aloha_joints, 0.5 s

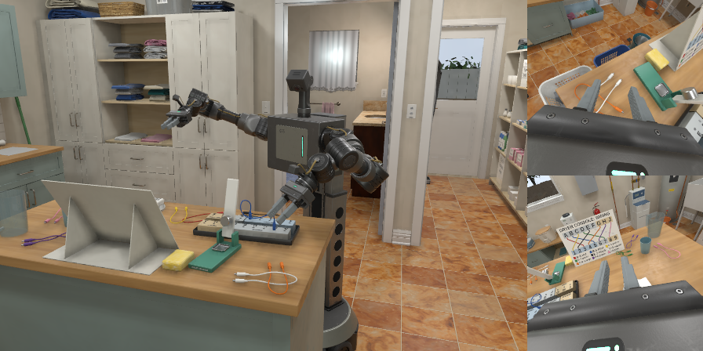R joints 122 62 -96 117 -47 -18 125, 625 -297 371, 88 33 -34, 35 -94 0, 22. L joints 70 57 -33 68 -73 -15 71, 702 531 190, 74 -19 -64, -24 -97 0, 50. Torso joints 724. Base. Camera 1505 1432 631, -62 -74 -25, -77 64 0
[1.228, 0.988, -0.573, 1.185, -1.269, -0.261, 1.235, 0.45, 2.132, 1.081, -1.667, 2.051, -0.818, -0.316, 2.180, 0.20, 0.724, 0.000, 0.000, 0.000]

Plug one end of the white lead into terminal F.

[1.108, 0.948, -0.631, 1.110, -1.198, -0.280, 1.166, 0.45, 2.132, 1.082, -1.667, 2.051, -0.817, -0.316, 2.179, 0.20, 0.724, 0.000, 0.000, 0.000]
